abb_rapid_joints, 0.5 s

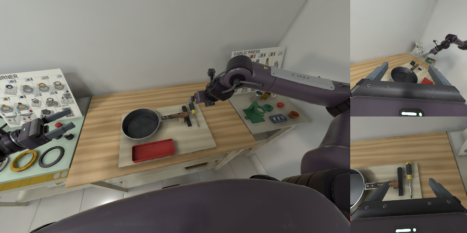R joints 92 63 -90 122 -71 -28 -37, 525 -230 198, 57 0 -82, 1 -100 0, 110. L joints -28 57 38 105 -54 47 -123, 455 333 276, 52 -85 -7, -82 -52 25, 110. Torso joints 731. Base. Camera 127 -13 634, 59 -12 -80, -19 -98 0
T_ROB_R: MoveAbsJ [91.7,63.4,-90.2,121.8,-70.8,-27.9,-36.7], vmax, fine, tool0;
T_ROB_R: g_MoveTo 110.0;
T_ROB_L: MoveAbsJ [-28.4,56.6,38.0,105.1,-54.0,47.4,-123.3], vmax, fine, tool0;
T_ROB_L: g_MoveTo 110.0;
Set_torso [731.4];
Set_base [0.0,0.0,0.0];

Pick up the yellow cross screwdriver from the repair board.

T_ROB_R: MoveAbsJ [89.0,62.8,-91.4,119.4,-66.9,-29.9,-39.8], vmax, fine, tool0;
T_ROB_R: g_MoveTo 70.0;
T_ROB_L: MoveAbsJ [-26.9,58.7,38.9,110.2,-56.7,40.5,-113.0], vmax, fine, tool0;
T_ROB_L: g_MoveTo 70.0;
Set_base [0.0,0.1,0.0];
